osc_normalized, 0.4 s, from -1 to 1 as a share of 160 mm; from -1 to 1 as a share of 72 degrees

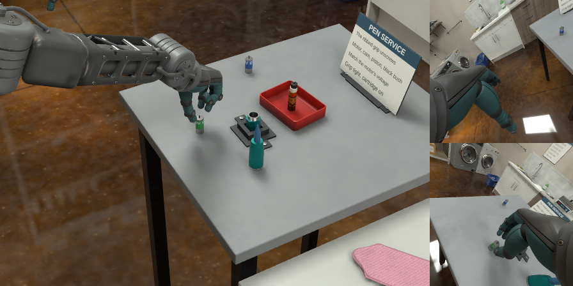R 363 -511 59, 4 1 -100, 98 22 4, 27, tips 15 26 124, 24 68 125, 7 68 125, -10 40 66. L 381 -77 137, 0 0 -100, -100 0 0, 96, tips 15 12 123, 21 -106 124, 4 -106 125, -13 -107 122. Camera -370 -1308 916, 53 54 -66, 71 -70 -1

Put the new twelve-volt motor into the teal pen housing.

[0.001, 0.000, -0.093, -0.003, -0.002, 0.000, 0.45, 0.000, 0.000, 0.000, 0.000, 0.000, 0.000, 0.000, 0.000, 0.000, 0.000, 0.000, 0.000, 0.000, 0.000, 0.000, 0.000, 0.000, 0.000, -1.00, 0.000, 0.000, 0.000, 0.000, 0.000, 0.000, 0.000, 0.000, 0.000, 0.000, 0.000, 0.000]
